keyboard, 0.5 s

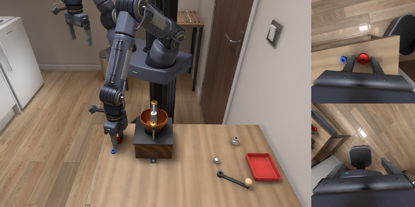R -341 372 971, 0 100 0, -79 0 61, 110. L -155 667 630, 0 100 0, 29 0 96, 47. Base. Camera 1500, 0 61 80, 100 0 0

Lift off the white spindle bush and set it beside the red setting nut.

L> d5 r57 s1 e6 x13
